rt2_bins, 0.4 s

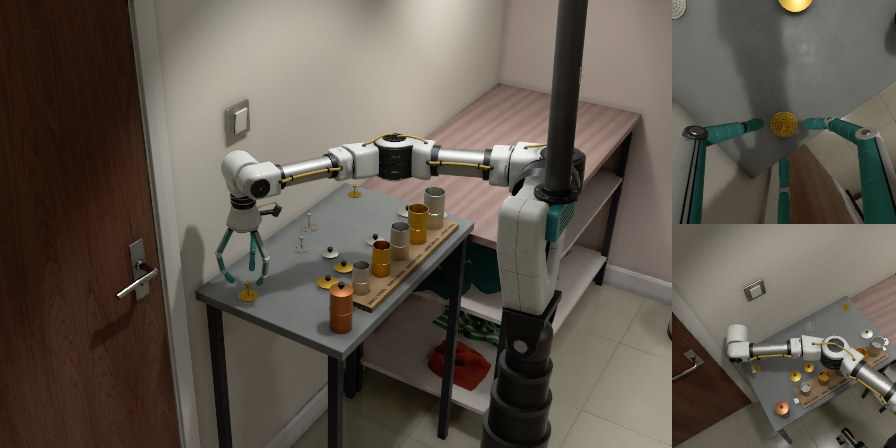R 680 141 62, 0 0 -100, -33 94 0, 63, tips 0 -38 200, 33 19 199, -33 19 200. Base. Camera -365 1523 1223, 43 -75 -51, -87 -50 0

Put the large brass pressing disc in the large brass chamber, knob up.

0 128 128 121 128 128 128 173 128 132 128 124 126 128 132 126 128 128 128 128
